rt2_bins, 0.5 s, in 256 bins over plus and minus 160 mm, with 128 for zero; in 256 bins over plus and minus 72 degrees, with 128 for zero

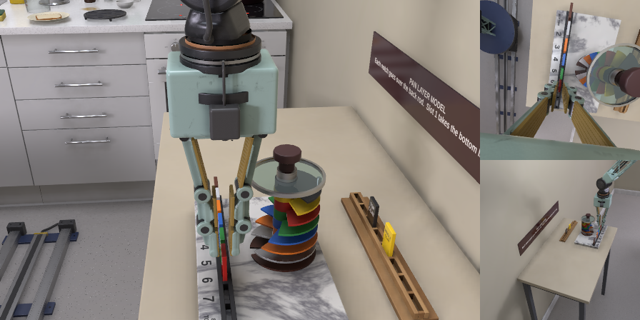R 777 -249 978, 0 0 -100, 100 6 0, 14. Base. Camera 779 -788 1377, 3 88 -47, 100 -4 0

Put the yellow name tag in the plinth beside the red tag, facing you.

0 175 97 143 128 128 128 228 128 128 128
